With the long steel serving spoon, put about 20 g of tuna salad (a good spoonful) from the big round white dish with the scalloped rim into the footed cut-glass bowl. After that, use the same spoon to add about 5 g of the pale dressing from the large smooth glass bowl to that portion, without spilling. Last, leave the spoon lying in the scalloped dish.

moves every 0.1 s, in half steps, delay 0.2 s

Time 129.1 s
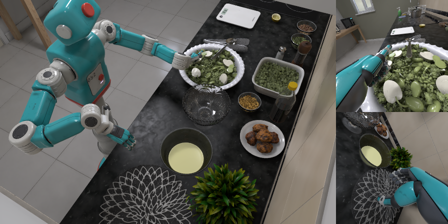C554 R455701365500600500597500476041t510506582i514556582m503556582r492556581l482558572e386676356 L528725478566575503506499400000t543437553i515467547m504467549r492469546l482471540e467709493

Lt499499500i500500497m500500496r500500497l500500499
Lt497499499i500499496m500500496r500500496l500500498
Lt498499499i500499496m500499496r500499497
Lt499500500i500499497m500499496r500499497l500500498
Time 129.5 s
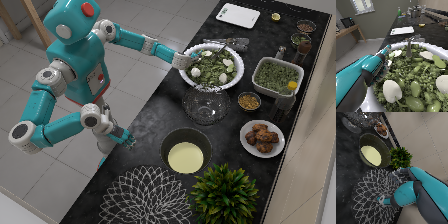C554 R455701365500600500597500476041t510506582i514556582m503556582r492556581l482558572e386676356 L528725478566575503506499400000t542436553i515467543m504467544r492469542l481471539e467709493

Lt497499499i500499497m500499496r500499497
Li500499497m500499496l500500498
L498500502i500499497m500499496r499499497
Lt498499500m500498496r499499497
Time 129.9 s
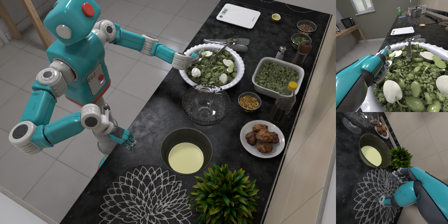C554 R455701365500600500597500476041t510506582i514556582m503556582r492556581l482558572e386676356 L528725478566575503506499400000t539435552i515468539m504468540r492469539l481471536e467709493

Lm500498496r500499497l500499499
Li501498498r500499497l500499499
Lr500499497l500499499
Li500498497m500498496
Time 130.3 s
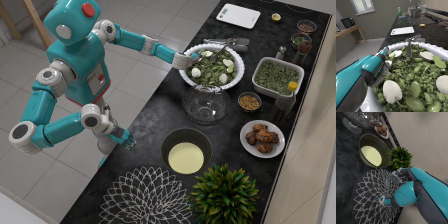C554 R455701365500600500597500476041t510506582i514556582m503556582r492556581l482558572e386676356 L528725478566575503506499400000t536434551i515469538m504469537r492470537l481470535e467709493

L496488501t501501500i500499499m500499499r500499500l499500500
L492472500t504502501i500499507m500499509r500499508l500500504
L489450496t506503501i500497513m500495518r500497515l500499508e506494492
L486428493500502498500t505502501i500496513m499493517r500496514l500499508e495524450
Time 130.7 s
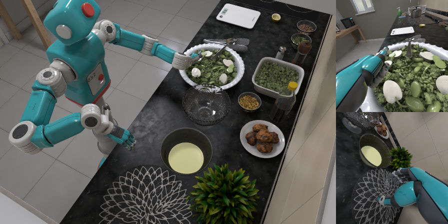C554 R455701365500600500597500476041t510506582i514556582m503556582r492556581l482558572e386676356 L528724478566575503506499400000t535434551i515469536m504470534r492471535l481470534e467709493

L483432498500500500500t504502500i500497509m499495511r500496509l500499506e487538427
L482454502t502501500i500497505m500497505r500497504l500498504e491526434
L490472502e497510462
hold
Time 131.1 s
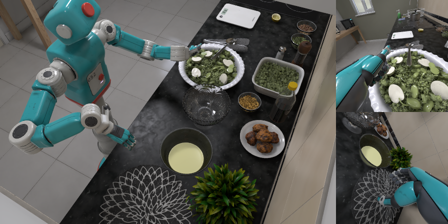C554 R455701365500600500597500476041t510506582i514556582m503556582r492556581l482558572e386676356 L525712477567574503505499400000t542437552i515466551m503465553r492467551l481470543e467712485

hold
hold
hold
hold
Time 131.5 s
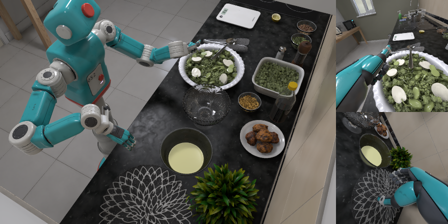C554 R455701365500600500597500476041t510506582i514556582m503556582r492556581l482558572e386676356 L524709477566575503506499400000t542437552i515465553m503464555r492466552l481468545e466713481

L502502500501506504500
L510506498504520509500
L519512496510536518500
L527520492514552527500e507488521
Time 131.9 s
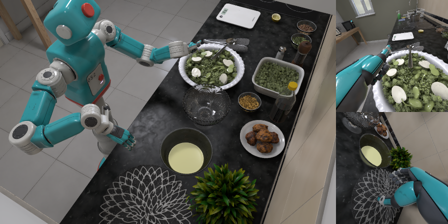C554 R455701365500600500597500476041t510506582i514556582m503556582r492556581l482558572e386676356 L525709476565576502503500400000t542437552i515464553m503464555r492466552l481468545e466713481

L530526489518568533500e509482531
L530530487518580535500e510480535
L528532489518590535500e509478539
L523530491516596533500e510472543
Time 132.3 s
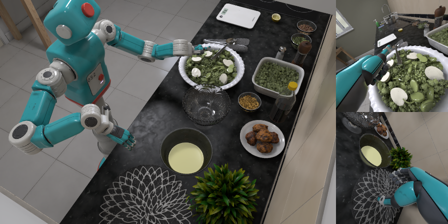C554 R455701365500600500597500476041t510506582i514556582m503556582r492556581l482558572e386676356 L531714474546588488462508408000t542437552i515464553m503464555r492466552l481468545e467711485

L517526494512598526500e508468545
L513516501506596517500e504466546
L508502508499590506500e502464545
L508486517494580493500e500464543
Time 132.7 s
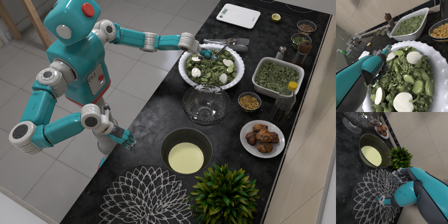C554 R455701365500600500597500476041t510506582i514556582m503556582r492556581l482558572e386676356 L535721471514597478411502454000t542437552i515464553m503464555r492466552l481468545e469706494

L512474524490566482500e497464540
L515462529488552474500e498464535
L516454535489540470500e496466530
L515452538490528467500e496470526
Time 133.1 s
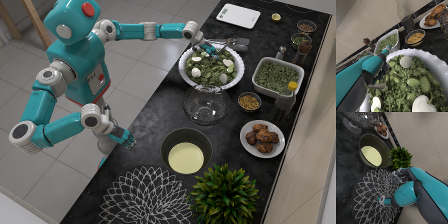C554 R455701365500600500597500476041t510506582i514556582m503556582r492556581l482558572e386676356 L537717475506595469400508505000t542437552i515464553m503464555r492466552l481468545e468699504

L515454538493516469500e492474520
L511462532496508472500e495482513
L508470525498504480500e497488507
L502482516497502488500
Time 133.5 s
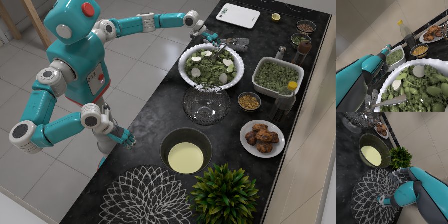C554 R455701365500600500597500476041t510506582i514556582m503556582r492556581l482558572e386676356 L542708483521590462407530521000t542437552i515464553m503464555r492466552l481468545e467692511

hold
hold
hold
hold
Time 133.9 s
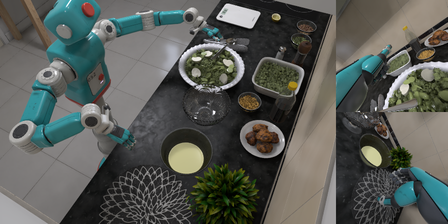C554 R455701365500600500597500476041t510506582i514556582m503556582r492556581l482558572e386676356 L543705485527588460410537522000t542437552i515464553m503464555r492466552l481468545e466690512

hold
L493500497
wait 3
R498504500 L496502499
R498516500e508528498 L496516499e505524493
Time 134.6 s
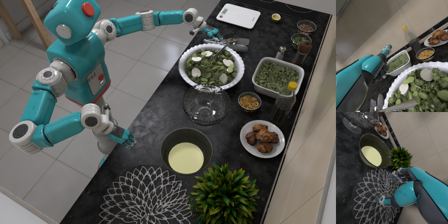C554 R455701365500600500597500476041t510506582i514556582m503556582r492556581l482558572e386676356 L543705485527588460410537522000t542437552i515464553m503464555r492466552l481468545e466690513

R496534501e508552498 L496532499e504546491
R498548498e508562498 L496548499e504560491
R498556498e506562499 L496556501e504562491
R498552500e506560499 L496552501e504560491
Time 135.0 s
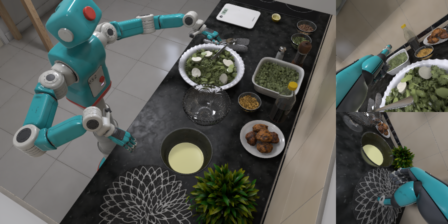C554 R455706365500600500597500476041t510506582i514556582m503556582r492556581l482558572e386681356 L543710485527588460410537522000t542437552i515464553m503464555r492466552l481468545e466695512

R496546501e506556499 L496544501e505554493
R496544501e508556498 L496544499e505554493
R496542501e508556498 L496542499e505554493
R496536501e510554498 L496536501e505552493
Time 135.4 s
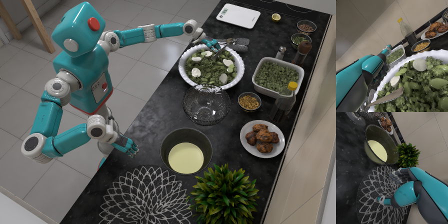C554 R455717365500600500597500476041t510506582i514556582m503556582r492556581l482558572e387693356 L543721485527588460410537522000t542437552i515464553m503464555r492466552l481468545e466707511

R496524499e510546500 L496522501e506540492
Le505522493
hold
R498498500
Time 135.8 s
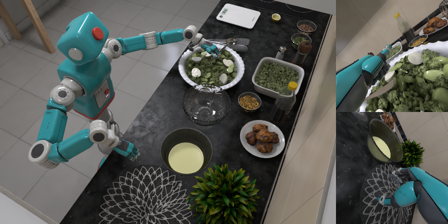C554 R455724365500600500597500476041t510506582i514556582m503556582r492556581l482558572e387704356 L543728485527588460410537522000t542437552i515464553m503464555r492466552l481468545e467717510

R498500500
hold
Li500498503m500497505r500498505l500499504
L498500500500502498500i500485515m500482518r500484517l499488515
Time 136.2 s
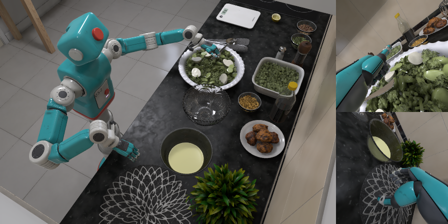C554 R455723365500600500597500476041t510506582i514556582m503556582r492556581l482558572e388704356 L543728485527588460410537522000t542437552i515464553m503464555r492466552l481468545e467718510

L500500502499506496500i500484515r499484516
L505502503499512494500m500486509
L507506505498518492500i500494503m500494502r500494502l499495501
L507506505498518492500
